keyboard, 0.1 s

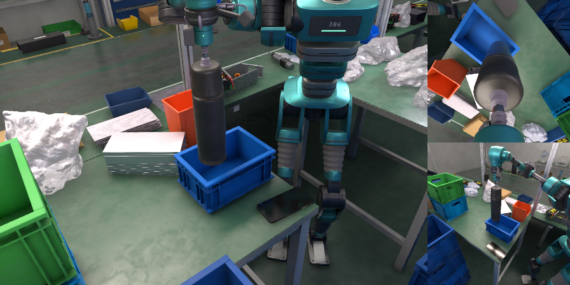R -33 293 701, 0 100 2, 1 2 -100, 0. Camera 1447, -3 58 81, 100 5 0

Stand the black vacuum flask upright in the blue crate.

> f12 w1 k1
